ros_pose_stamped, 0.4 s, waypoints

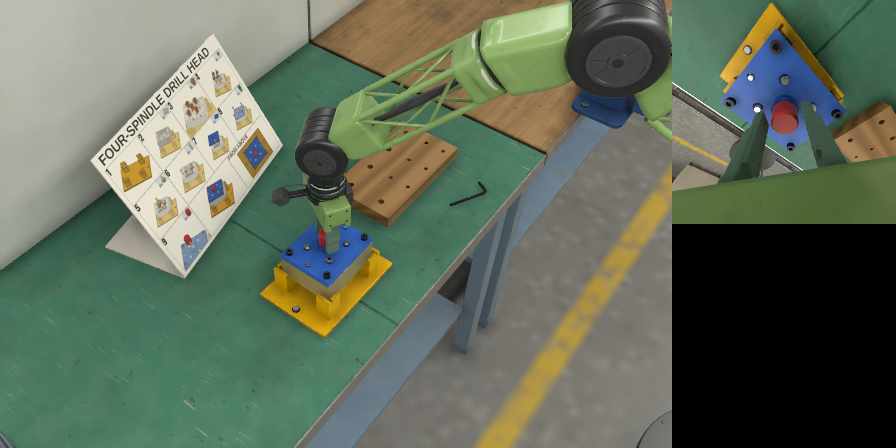R 972 215 128, 0 0 -100, 73 -69 0, 44. Base. Camera 586 1025 1202, 27 -60 -75, -91 -42 0
pose: {position: {x: 0.9722, y: 0.2145, z: 0.1281}, orientation: {x: 0.919, y: 0.395, z: -0.001, w: 0.001}}
gripper: {position: 0.0439}
base: {forward: 0.0000, left: 0.0000, turn_left: 0.000}

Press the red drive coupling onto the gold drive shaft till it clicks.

pose: {position: {x: 0.9722, y: 0.2145, z: 0.1681}, orientation: {x: 0.917, y: 0.399, z: 0.000, w: 0.001}}
gripper: {position: 0.0934}
base: {forward: 0.0002, left: 0.0005, turn_left: 0.000}
